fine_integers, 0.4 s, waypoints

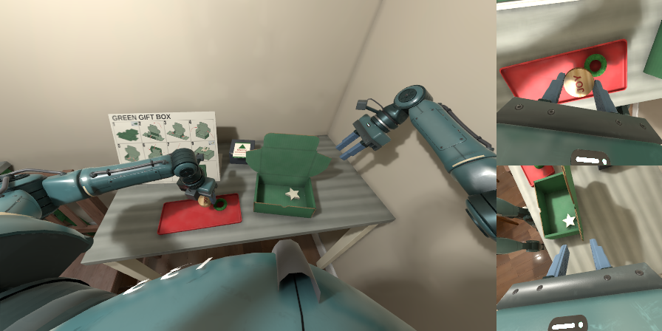R 597 -207 1000, -5 50 -86, 100 9 -1, 40. L 407 238 858, 14 -3 -99, -8 -100 2, 53. Base. Head 12 45. Camera 108 17 1366, 69 15 -71, 21 -98 0
59747,-20746,100038,-18220,-19941,-4867,4039,40732,23820,85803,31087,-1152,2275,5279,0,0,0,2091,7871

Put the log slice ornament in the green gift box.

59837,-20731,100044,-18217,-19936,-4866,4040,49053,10967,89424,31197,1397,2201,5062,12,-7,-1,2107,7871
